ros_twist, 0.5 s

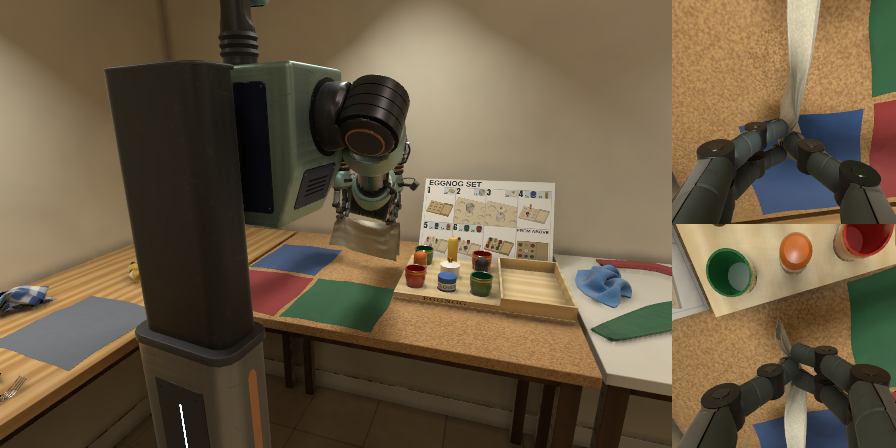R 617 -95 176, 0 0 -100, -99 12 0, 0, tips 0 3 143, 12 14 146, -12 13 145. L 640 91 176, 0 0 -100, -99 12 0, 0, tips 0 8 146, 12 -5 148, -12 -5 146. Base. Camera -524 -468 510, 86 43 -28, 44 -90 -2

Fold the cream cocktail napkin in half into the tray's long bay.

right_twist: {linear: {x: 0.000, y: 0.000, z: 0.095}, angular: {x: 0.00, y: 0.00, z: 0.00}}
right_gripper: {position: 0.000}
right_thumb: {thumb_x: 0.000, thumb_y: 0.000, thumb_z: 0.000}
right_index: {index_x: 0.000, index_y: 0.000, index_z: 0.000}
right_middle: {middle_x: 0.000, middle_y: 0.000, middle_z: 0.000}
left_twist: {linear: {x: -0.001, y: 0.000, z: 0.093}, angular: {x: 0.00, y: 0.00, z: 0.00}}
left_gripper: {position: 0.001}
left_thumb: {thumb_x: 0.000, thumb_y: 0.000, thumb_z: 0.000}
left_index: {index_x: 0.000, index_y: 0.000, index_z: 0.000}
left_middle: {middle_x: 0.000, middle_y: 0.000, middle_z: 0.000}
cmd_vel: {linear: {x: 0.000, y: 0.000}, angular: {z: 0.000}}
